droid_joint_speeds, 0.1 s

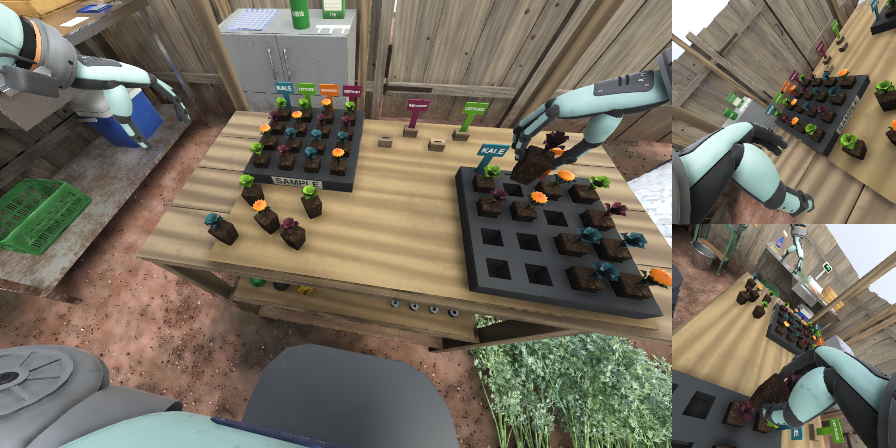R joints 62 66 -12 109 137 -110 22, 479 -220 185, 0 1 -100, 38 92 1, 29, tips 13 17 104, 18 58 105, 3 58 105. L joints 46 122 -22 120 129 -60 32, 449 350 203, 0 0 -100, -97 26 0, 63, tips 12 -2 104, 18 -78 106, 3 -77 105. Torso joints 176. Base. Head 10 46. Camera 180 14 417, 52 12 -85, 17 -98 -4

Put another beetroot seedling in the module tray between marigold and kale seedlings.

[-0.23, 0.21, 0.17, -0.63, 0.80, -0.57, -1.00, 0.83, 0.000, 0.000, 0.000, 0.000, 0.000, 0.000, 0.000, 0.000, 0.000, 0.01, 0.01, 0.02, -0.02, 0.04, -0.03, 0.00, 0.21, 0.000, 0.000, 0.000, 0.000, 0.000, 0.000, 0.000, 0.000, 0.000, -0.009, 0.000, 0.000, 0.00, 0.00, 0.00]
